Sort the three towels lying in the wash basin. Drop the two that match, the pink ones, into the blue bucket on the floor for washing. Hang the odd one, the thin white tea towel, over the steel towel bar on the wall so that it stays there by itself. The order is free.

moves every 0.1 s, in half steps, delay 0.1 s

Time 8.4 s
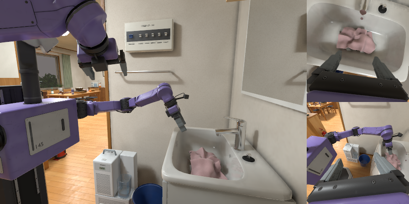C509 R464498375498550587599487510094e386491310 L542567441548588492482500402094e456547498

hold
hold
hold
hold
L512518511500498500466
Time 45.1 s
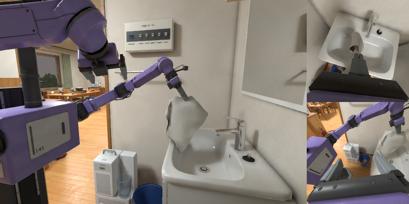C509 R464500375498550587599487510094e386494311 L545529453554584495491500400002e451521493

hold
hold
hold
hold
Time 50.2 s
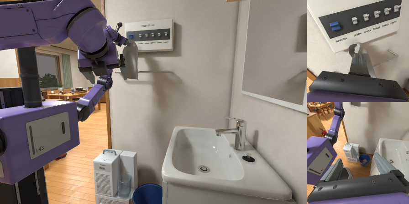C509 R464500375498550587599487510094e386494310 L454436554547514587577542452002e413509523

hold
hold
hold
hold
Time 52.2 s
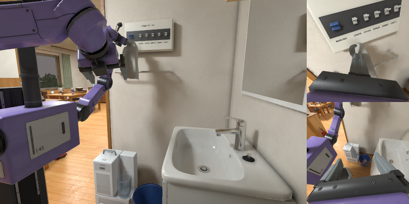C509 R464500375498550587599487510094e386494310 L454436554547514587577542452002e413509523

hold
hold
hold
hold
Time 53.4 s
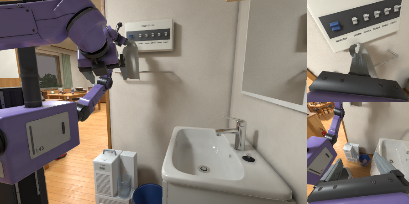C509 R464500375498550587599487510094e386494310 L454436554547514587577542452002e413509523

hold
hold
hold
hold
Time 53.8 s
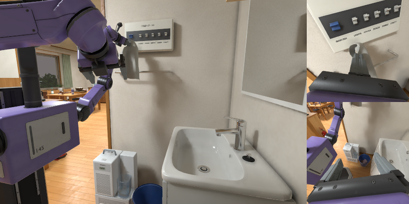C509 R464500375498550587599487510094e386494310 L454436554547514587577542452002e413509523

hold
L500498500503502505500
L500498503507502514500
L500500506513504524500e508504499
L501500508518504531500
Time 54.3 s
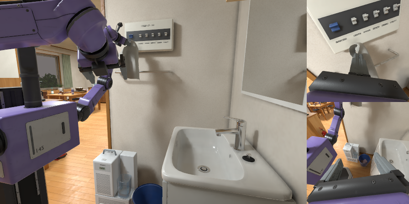C509 R464500375498550587599487510094e386494310 L455436554547514587575546452002e413509523

L502502510520506535500e517508499
L504502511521506537500e515506497
L504502511520506538500e515506497
L502502510520506538500e513506498
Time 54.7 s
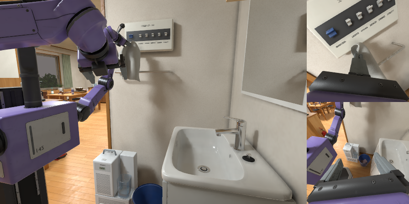C509 R464500375498550587599487510094e386494310 L455436556548514587562565456002e415510523

L502500510520506538500e513504498
L501500508520506538500e513506498
L502500510521506537500
L502502510521506537500
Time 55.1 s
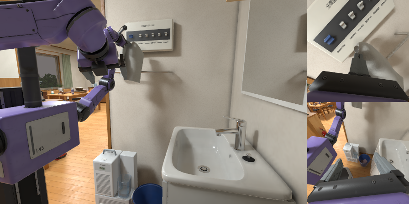C509 R464500375498550587599487510094e386494310 L455437558548514587545581462002e417511522

L502502510520506538500e503504500
L502502510520506538500e507504498
L502500507517506533500e510502495
L500500506513504524500
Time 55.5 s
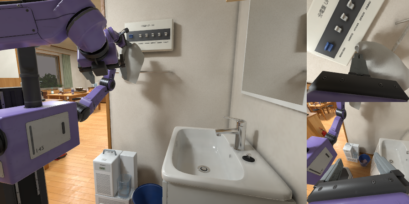C509 R464500375498550587599487510094e386494310 L456437559548514587525592471002e418512522

L500500503508502515500
hold
hold
hold
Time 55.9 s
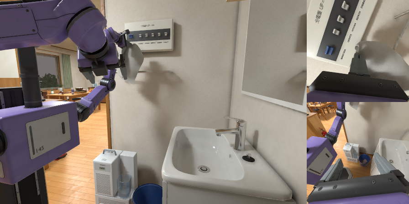C509 R464500375498550587599487510094e386494311 L456437560548514587516596475002e418512522

hold
hold
hold
hold
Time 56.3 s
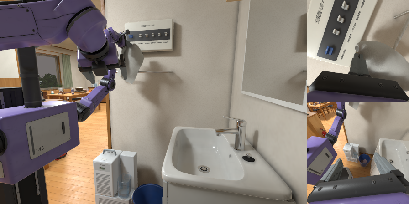C509 R464500375498550587599487510094e386494311 L456437560548514587516596476002e418512522

hold
hold
hold
hold
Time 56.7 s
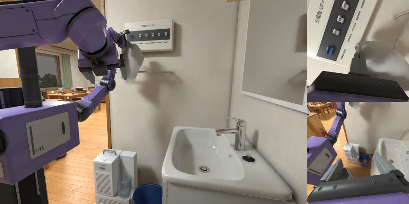C509 R464500375498550587599487510094e386494311 L456437560548514587516596475002e418512522

hold
L504502517
L508504533
L515510563
L519514579
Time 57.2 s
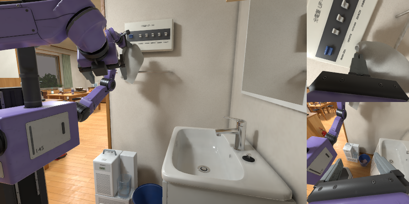C509 R464500375498550587599487510094e386494311 L457437563548514587516596475002e418512522

L523518593
L523520593
L519532582493498496500
L514546564484496491500e505520510
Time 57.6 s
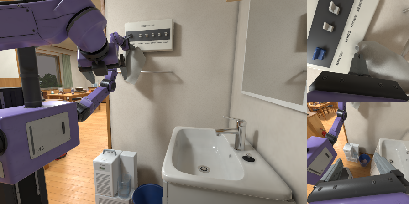C509 R464500375498550587599487510094e386494311 L460440578547515587516595475002e419514523

L508562543472494487500e505522512
L505572528466492484500e504524514
L505576522462490483500
L504574517460490482500
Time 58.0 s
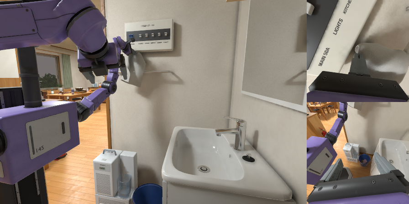C509 R464500375498550587599487510094e386494310 L462450585546524585524589462002e419518525

L504568517459488481500
L504564520460486479500
L505564522460484479500
L505564522460484479500
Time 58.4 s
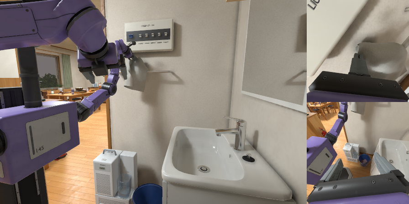C509 R464500375498550587599487510094e386494310 L463462588544538581536575445002e419520527

L504560520460482479500
L504556517461480478500
L502552513463476479500
L502550510464474477500
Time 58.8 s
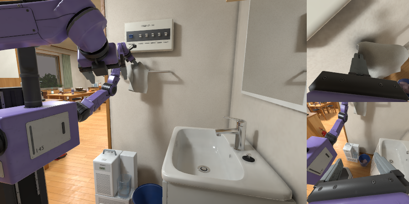C509 R464500375498550587599487510094e386494310 L463472591541551576551556435002e418522528

L502550510464474477500
L502550510466476479500
L502544510472480481500
L502534507476484485500
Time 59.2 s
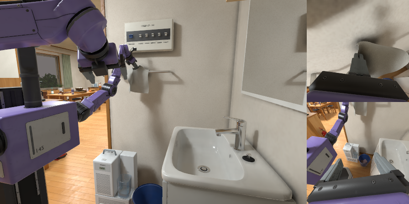C509 R464500375498550587599487510094e386494310 L464480593537561570566536434002e419522528

hold
hold
L500502500
hold
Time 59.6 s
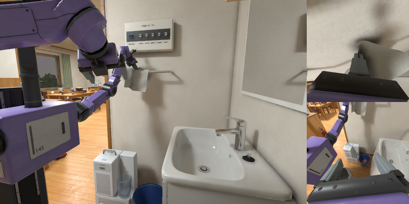C509 R464500375498550587599487510094e386494310 L464483594537564567571527435002e418523528

hold
hold
hold
hold
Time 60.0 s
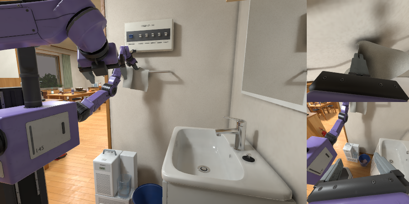C509 R464500375498550587599487510094e386494310 L464483594537564567571527435002e418523528

hold
hold
hold
hold
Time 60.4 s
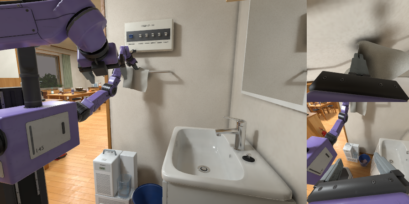C509 R464500375498550587599487510094e386494310 L464483594537564567571527435002e418523528

hold
hold
hold
hold
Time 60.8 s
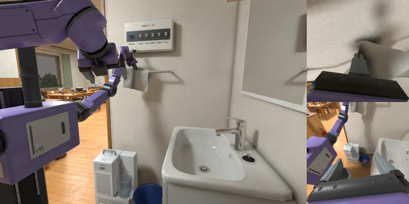C509 R464500375498550587599487510094e386494310 L464483594537564567571527435002e418523528

hold
hold
hold
hold
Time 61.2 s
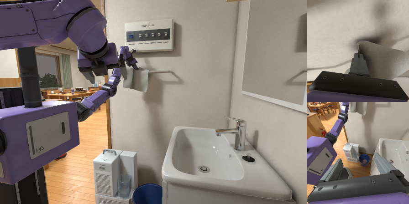C509 R464500375498550587599487510094e386494310 L464483594537564567571527435002e418523528

hold
hold
hold
hold
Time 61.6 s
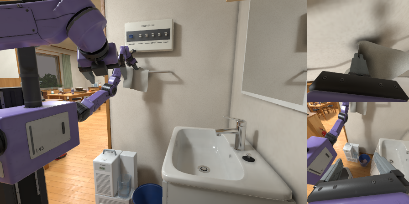C509 R464500375498550587599487510094e386494310 L464483594537564567571527435002e418523528

hold
hold
hold
hold
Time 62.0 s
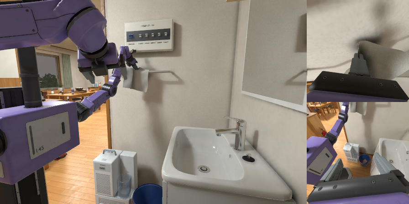C509 R464500375498550587599487510094e386494310 L464483594537564567571527435002e418523528

hold
hold
hold
hold
